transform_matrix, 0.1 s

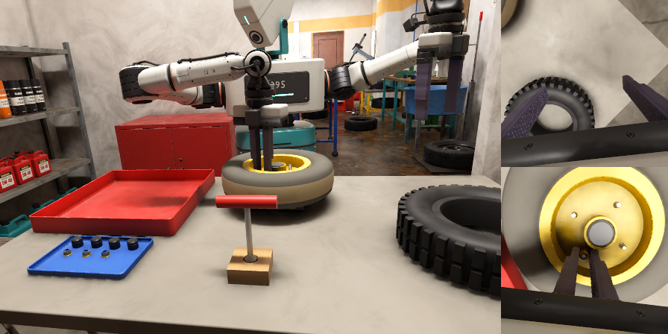R 399 -86 947, 0 -1 -100, 58 81 -1, 18. L 463 316 1078, 0 1 -100, -53 85 0, 128. Base. Camera 1179 -169 1197, -95 6 -29, 8 99 -6
right matrix: -0.813 0.583 -0.002 0.399 0.583 0.813 -0.008 -0.086 -0.003 -0.007 -1.000 0.947; gripper: 0.018
left matrix: -0.851 -0.525 0.000 0.463 -0.525 0.851 0.005 0.316 -0.003 0.005 -1.000 1.078; gripper: 0.128
base: 0.000 0.000 0.000

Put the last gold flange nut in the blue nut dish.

right matrix: -0.813 0.582 -0.002 0.400 0.582 0.813 -0.006 -0.086 -0.002 -0.006 -1.000 0.947; gripper: 0.008
